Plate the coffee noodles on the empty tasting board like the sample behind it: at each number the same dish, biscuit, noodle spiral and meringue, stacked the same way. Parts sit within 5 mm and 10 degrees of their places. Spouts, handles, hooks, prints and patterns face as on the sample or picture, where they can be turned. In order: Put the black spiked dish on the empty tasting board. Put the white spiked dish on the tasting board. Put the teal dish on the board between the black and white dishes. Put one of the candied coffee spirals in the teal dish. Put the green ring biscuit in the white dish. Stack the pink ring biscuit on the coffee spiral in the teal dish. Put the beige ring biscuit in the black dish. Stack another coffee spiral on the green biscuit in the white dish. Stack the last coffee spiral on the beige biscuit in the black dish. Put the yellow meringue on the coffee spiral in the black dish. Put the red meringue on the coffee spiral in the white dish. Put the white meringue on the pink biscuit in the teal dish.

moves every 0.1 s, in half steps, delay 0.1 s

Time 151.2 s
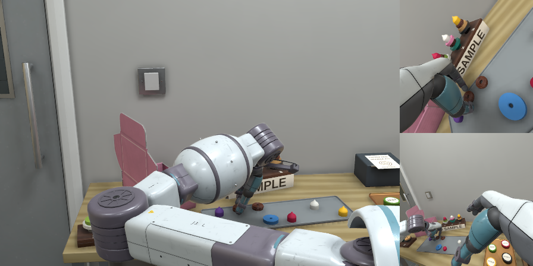C518 R632594533423563513493471596119t521486652i530630654m506630655e737664480 L525664577469595500500500400018t521469654i522416655m509446593e460621468

Lm500500496
Lm500500496
hold
hold
hold
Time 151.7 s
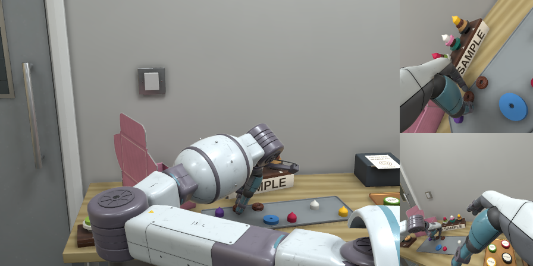C518 R632594533423563513493471596119t521486652i530630654m506630655e737664480 L525664577469595500500500400017t521469653i523417655m509445586e460621468

L500488500
L498476501
L497462499
L495452493
L485440478
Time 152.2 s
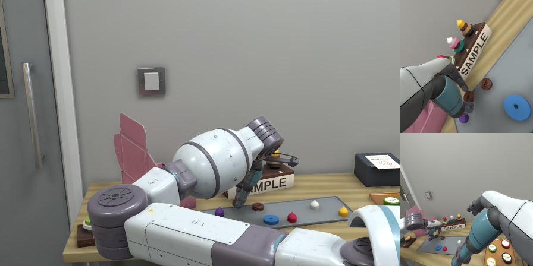C518 R632594533423563513493471596119t521486652i530630654m506630655e737664480 L524658576469595500500500400017t521469653i523417655m509445586e460620468

L474434461500502500500e477472464
L462440440500504500500
L451454423
L443472415497504499500
L441486413
